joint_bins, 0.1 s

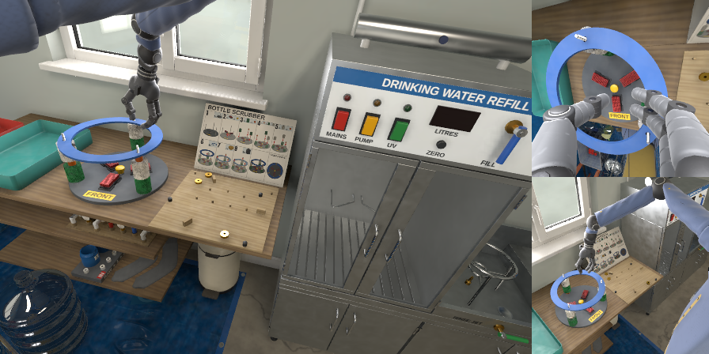R joints 103 35 -124 90 -47 16 -106, 875 -183 265, 8 28 -96, -27 -92 -29, 35, tips 0 -29 177, 15 28 178, -15 28 178. Torso joints 894. Base. Camera -155 -596 760, 82 -8 -57, -1 -99 11

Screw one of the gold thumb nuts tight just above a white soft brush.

127 131 131 125 116 129 113 58 128 128 128 128 128 128 128 128 128 128 128 128 128
